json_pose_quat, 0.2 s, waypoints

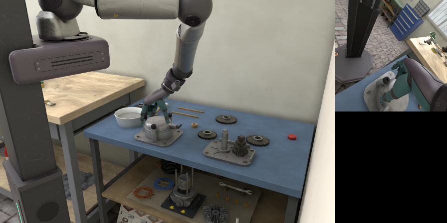R 379 29 104, 1 0 -100, -76 65 0, 60, tips 15 -6 125, 15 94 126, 6 43 74, -10 40 66, -21 39 60. Base. Camera -254 -799 572, 60 70 -38, 76 -65 -1
{"arm": {"position": [0.379, 0.029, 0.104], "rotation": [0.003, -0.416, 0.909, 0.001], "gripper": 0.060, "thumb": [0.015, -0.006, 0.125], "index": [0.015, 0.094, 0.126], "middle": [0.006, 0.043, 0.074], "ring": [-0.010, 0.040, 0.066], "little": [-0.021, 0.039, 0.060]}, "base": [0.000, 0.000, 0.000]}

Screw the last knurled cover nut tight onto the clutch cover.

{"arm": {"rotation": [0.028, -0.418, 0.908, 0.016], "gripper": 0.046, "thumb": [0.015, 0.005, 0.124], "index": [0.015, 0.085, 0.125], "middle": [0.006, 0.044, 0.075]}}
